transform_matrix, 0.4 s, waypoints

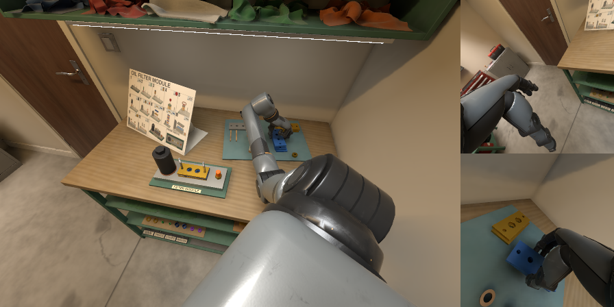R 353 -686 49, 0 0 -100, -70 -71 0, 48, tips 16 14 124, 26 79 125, 6 80 124, -14 42 57. L 542 271 254, 0 0 -100, -100 0 0, 96, tips 17 13 122, 29 -106 123, 6 -107 125, -18 -107 121. Base. Head -48 48. Camera 103 -60 624, 45 -50 -74, -74 -67 0
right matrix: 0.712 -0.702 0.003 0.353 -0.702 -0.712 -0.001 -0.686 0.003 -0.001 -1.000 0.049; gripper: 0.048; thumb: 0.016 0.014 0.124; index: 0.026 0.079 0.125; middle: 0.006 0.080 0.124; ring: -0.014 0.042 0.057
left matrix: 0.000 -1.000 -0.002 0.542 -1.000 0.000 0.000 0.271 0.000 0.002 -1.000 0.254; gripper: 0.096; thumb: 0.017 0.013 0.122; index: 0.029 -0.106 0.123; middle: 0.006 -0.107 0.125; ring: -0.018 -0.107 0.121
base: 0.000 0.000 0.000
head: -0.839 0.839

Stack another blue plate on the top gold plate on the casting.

right matrix: 0.870 -0.494 0.006 0.378 -0.494 -0.870 -0.002 -0.613 0.006 -0.001 -1.000 0.091; gripper: 0.034; thumb: 0.018 0.036 0.120; index: 0.026 0.068 0.123; middle: 0.006 0.070 0.122; ring: -0.013 0.042 0.057
left matrix: 0.000 -1.000 -0.001 0.542 -1.000 0.000 0.000 0.272 0.000 0.001 -1.000 0.254
